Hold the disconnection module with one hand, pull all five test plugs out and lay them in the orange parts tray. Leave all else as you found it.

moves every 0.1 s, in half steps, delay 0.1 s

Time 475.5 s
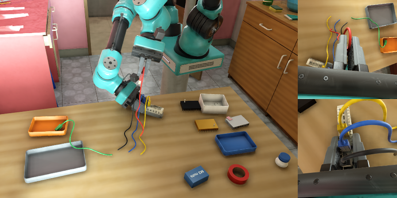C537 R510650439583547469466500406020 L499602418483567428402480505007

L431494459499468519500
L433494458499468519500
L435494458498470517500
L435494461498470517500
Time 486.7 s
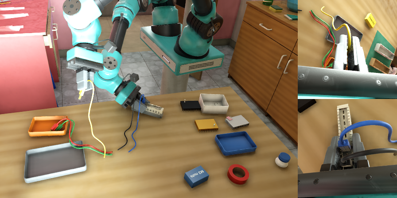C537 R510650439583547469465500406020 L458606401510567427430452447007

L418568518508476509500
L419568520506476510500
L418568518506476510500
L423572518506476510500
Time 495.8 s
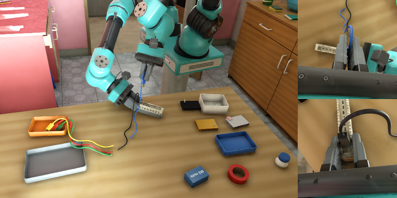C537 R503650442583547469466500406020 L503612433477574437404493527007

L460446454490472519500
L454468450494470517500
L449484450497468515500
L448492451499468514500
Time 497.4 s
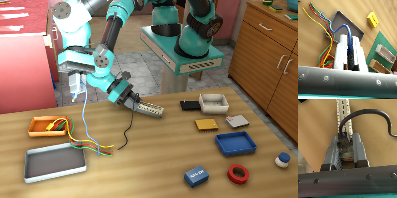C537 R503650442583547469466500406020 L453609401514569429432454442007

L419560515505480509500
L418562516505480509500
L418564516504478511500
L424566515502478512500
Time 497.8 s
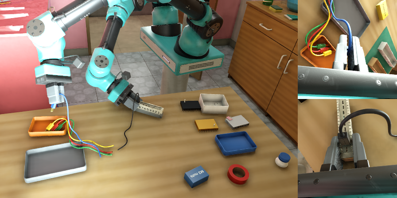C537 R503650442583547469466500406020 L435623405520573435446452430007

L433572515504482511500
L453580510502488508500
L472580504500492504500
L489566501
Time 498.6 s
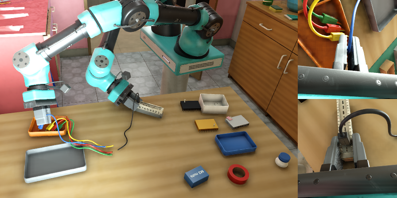C537 R503650442583547469466500406020 L421648408523576439460450423007

hold
hold
L500500500500500500517
hold
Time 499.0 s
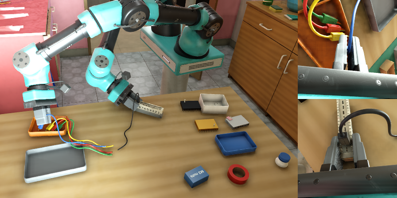C537 R503650442583547469466500406020 L421648408522576439460450423008

hold
hold
hold
hold
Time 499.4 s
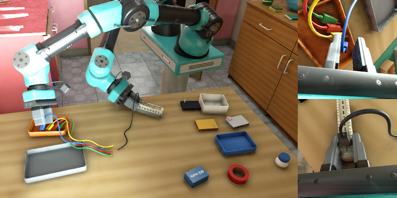C537 R503650442583547469466500406020 L421648408522576439460450423024

L497480506500500500518
L493458513
L495432519
L503418521501502497500
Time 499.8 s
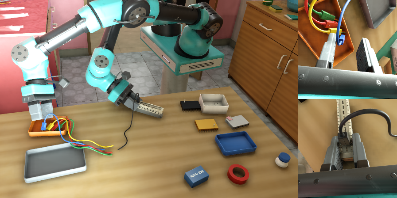C537 R503650442583547469466500406020 L421642410522576439460450423042

L527414512499510494500
L556424498497516490471
L576430487496518489500
L581436485496520489500
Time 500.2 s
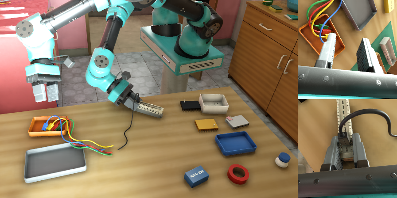C537 R503650442583547469466500406020 L429624411521573435451451428035

L584438483496520489500
L583438485495520491500
L585438484493520492500
L583440485493518492500
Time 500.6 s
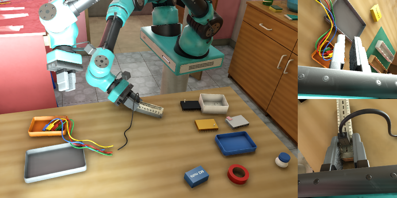C537 R503650442583547469466500406020 L448610408515569430437452439013

L586442490492520491500
L587448499493524488500
L582464511495528487500
L574478525497532486500
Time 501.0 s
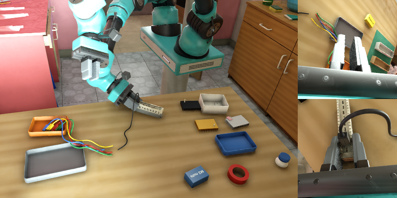C537 R503650442583547469466500406020 L467598407507564424424454454013

L563494535500532484500
L556502542499532482500
L551508545500532484500
L551510547502532483500
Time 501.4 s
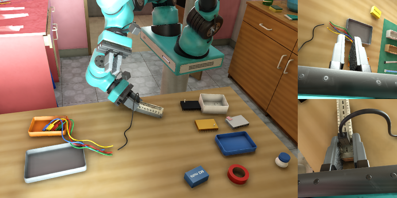C537 R503650442583547469466500406020 L480597415495563423410464476013

L552512549502532483500
L551512550501532486500
L552510549501532486500
L552512549503532485500
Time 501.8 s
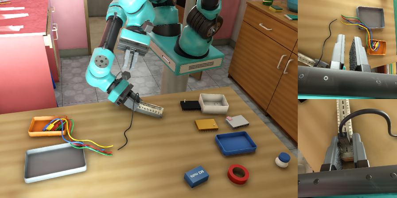C537 R503650442583547469466500406020 L492599426484565426403475499013

L554518552503532485500
L550530552505532484500
L539554549510528481500
L528578546513524479500
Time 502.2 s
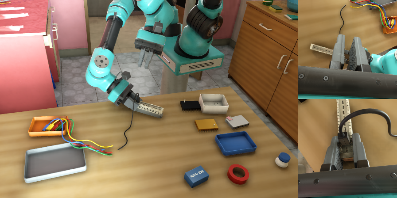C537 R503650442583547469466500406020 L503605437475570433404487523013

L516596541518518479500
L506600536519514480500
L481590524515510485500
L463576512509506491500
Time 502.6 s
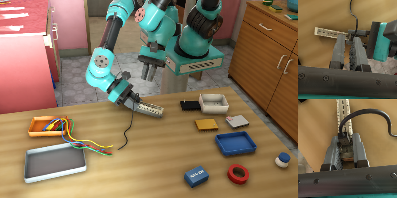C537 R503650442583547469466500406020 L506625445478581446406498535013

L469556494
L484542484
L493522488
hold
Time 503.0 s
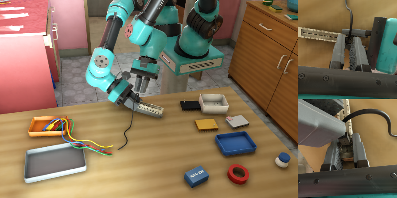C537 R503650442583547469466500406020 L500637444479583448407500536013

hold
hold
L499508494
L498516488502502499500
L497520486
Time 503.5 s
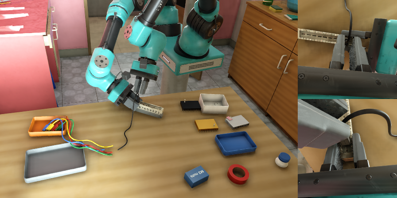C537 R503650442583547469466500406020 L500637443479583448407499536013

L495522487
L496518489
L498510492
L498504497
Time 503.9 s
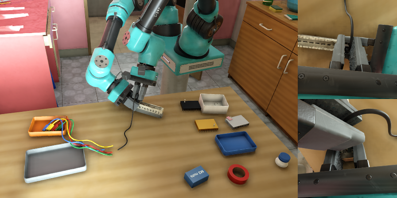C537 R503650442583547469466500406020 L499642441479583449407500537013

hold
L500500500498500501487
hold
hold
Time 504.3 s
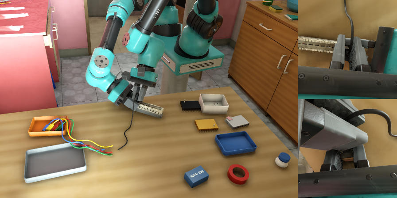C537 R503650442583547469466500406020 L499642440479583448407500537008

hold
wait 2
L500494500
L500488500
L500480500
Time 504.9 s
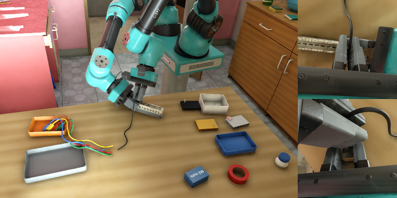C537 R503650442583547469466500406020 L498642440479583448407500537007

L500474500
L504472503
L505474504
L504484503
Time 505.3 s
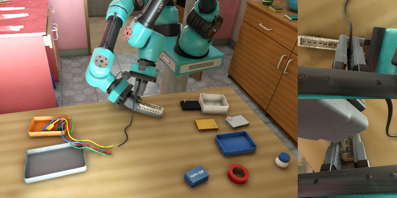C537 R503650442583547469466500406020 L499636441479583448407500537007

hold
hold
hold
L515486494
L527466487500498500500
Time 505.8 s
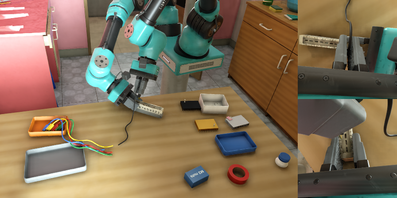C537 R503650442583547469466500406020 L499635441479583448407500537007

L524436477494494506500
L513414470488488511500
L502402467484484516500
L490404462483480519500
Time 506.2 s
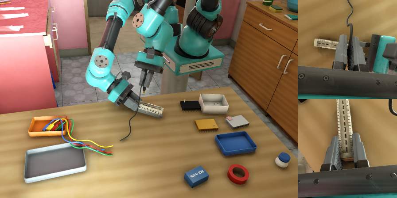C537 R503650442583547469466500406020 L504622436478579443406497533007

L477418455486474519500
L465438451488470520500
L453462449492468518500
L446480448496468514500
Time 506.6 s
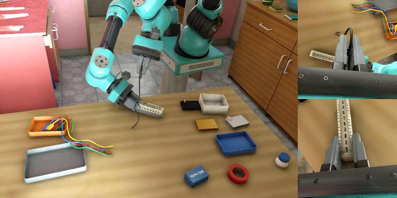C537 R503650442583547469466500406020 L499604427479570431402486515007

L445490451498468513500
L446492452497466515500
L446494452497468515500
L446494452499468514500
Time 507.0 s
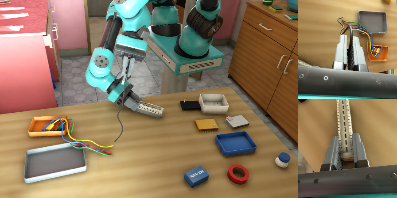C537 R503650442583547469465500406020 L488601416490566426404475490007

L447494454499468514500
L446496457498468517500
L441504460498466517500
L433512466500468516500
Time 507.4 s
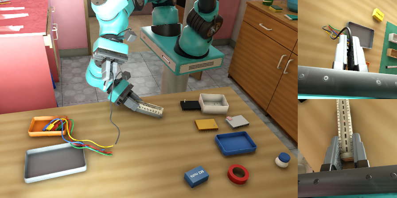C537 R503650442583547469466500406020 L476599406501565424413464467007

L424526479503470514500
L415540492505472513500
L412552503504476511500
L410558511505480509500
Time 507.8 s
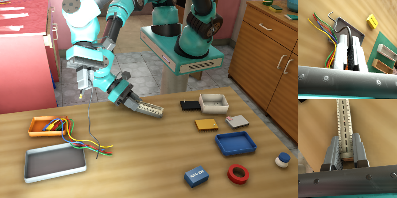C537 R503650442583547469466500406020 L459605401512568427427456447007

L415558516505480509500
L414560518505480509500
L416562517504480511500
L416562517504480511500
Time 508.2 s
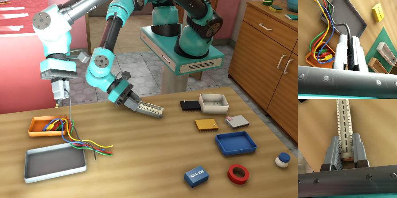C537 R503650442583547469466500406020 L439618404519571433440454434007

L418564516502480512500
L425570514502482512500
L446580510501486511500
L471580505499492507500
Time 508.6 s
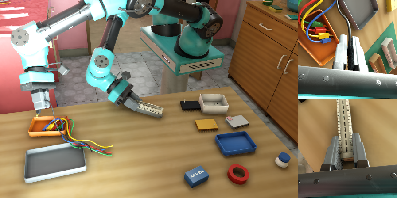C537 R503650442583547469466500406020 L421632408523575438456451425007

L488568502
L498546501
L502524499500500500500
hold
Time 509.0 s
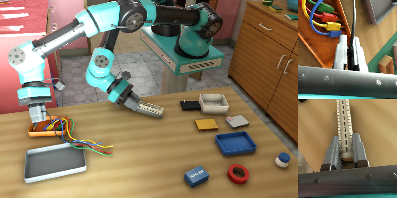C537 R503650442583547469466500406020 L418646409522576439460450423007

hold
hold
L500500500500500500517
hold
